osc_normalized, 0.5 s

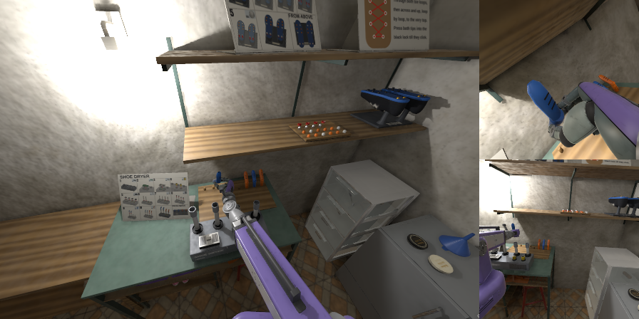R 687 314 282, 59 78 -22, 80 -60 2, 19, tips 14 28 123, 23 63 123, 6 62 124, -8 28 64, -17 31 56. Base. Camera 43 175 922, 80 2 -60, 3 -100 0

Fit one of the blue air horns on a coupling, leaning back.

[-0.198, 0.153, 0.103, -0.135, 0.263, -0.332, 0.90, 0.007, -0.001, -0.006, 0.000, 0.000, 0.000, 0.002, 0.008, 0.001, 0.000, 0.000, 0.000, 0.000, 0.000, 0.000, 0.000, 0.000, 0.000]
